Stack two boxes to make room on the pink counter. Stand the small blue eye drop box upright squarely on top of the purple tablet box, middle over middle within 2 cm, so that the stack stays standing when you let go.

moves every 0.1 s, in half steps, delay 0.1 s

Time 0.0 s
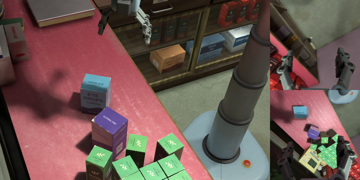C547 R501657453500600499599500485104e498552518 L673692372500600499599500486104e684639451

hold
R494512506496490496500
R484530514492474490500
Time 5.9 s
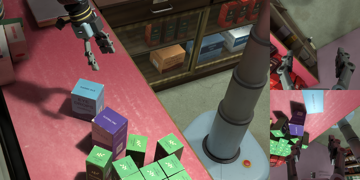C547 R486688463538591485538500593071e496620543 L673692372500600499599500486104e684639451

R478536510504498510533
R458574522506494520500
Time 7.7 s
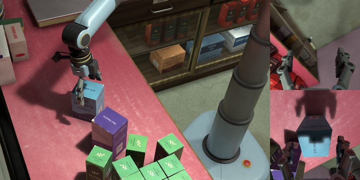C547 R474731468514599495530500595104e512646530 L673692372500600499599500486104e684639451

hold
hold
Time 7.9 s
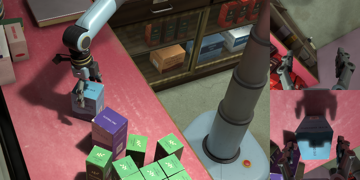C547 R474732468514599495530500595104e513646529 L673692372500600499599500486104e684639451

R500498502500500502467
hold
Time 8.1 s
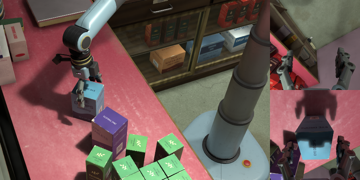C547 R474732468513599495530500595102e513647529 L673692372500600499599500486104e684639451

R500500500500500500500
hold
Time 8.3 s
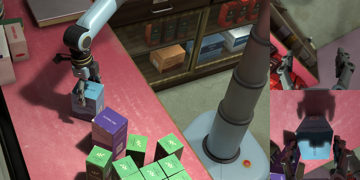C547 R474732468513599495530501595079e513647530 L673692372500600499599500486104e684639451

hold
hold
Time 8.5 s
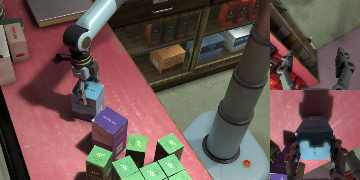C547 R474732468513599495530501595074e513647529 L673692372500600499599500486104e684639451

hold
R500500500500500500495
hold
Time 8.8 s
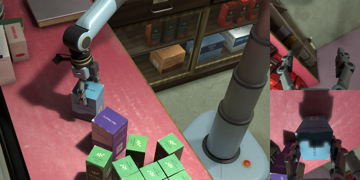C547 R474732468513599495530501595074e513647529 L673692372500600499599500486104e684639451

hold
hold
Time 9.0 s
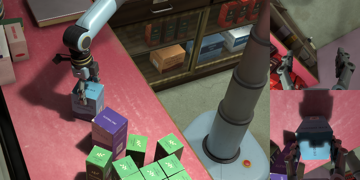C547 R474732468513599495530500595074e513647529 L673692372500600499599500486104e684639451

hold
R500468500
R500432500
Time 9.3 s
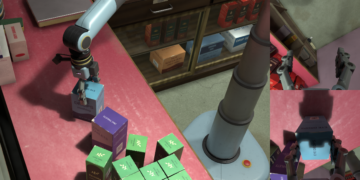C547 R474732468513599495530500595074e512646530 L673692372500600499599500486104e684639451

R500402502
R502388502
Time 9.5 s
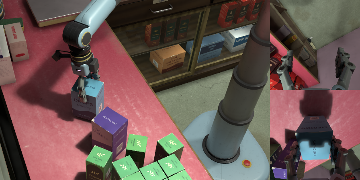C547 R474724468513599495530501595074e508642535 L673692372500600500599500486104e684639451

R504380500
R504380496
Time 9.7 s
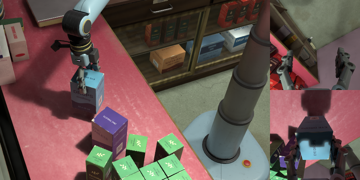C547 R474712468513599495531501595074e503635540 L673692372500600500599500486104e684639451

R506384492
R510386484
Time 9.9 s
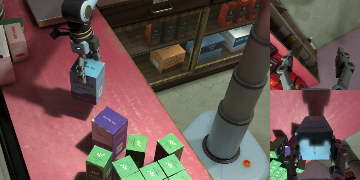C547 R475700467513599495531501595074e498627542 L673692372500600500599500486104e684639451

R520396468500506500500
R529416448500512500500
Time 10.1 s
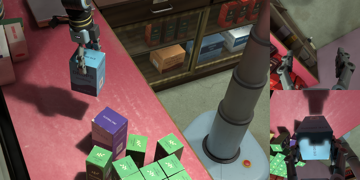C547 R476689465513599495531501595074e495621542 L673692372500600500599500486104e684639451

R541456426500520500500
R549492407500524500500
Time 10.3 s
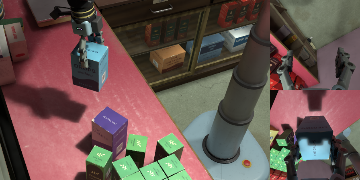C547 R479682460512599495536500593074e498626536 L673692372500600499599500486104e684639451

R553516399498528500500
R553522401498528500500
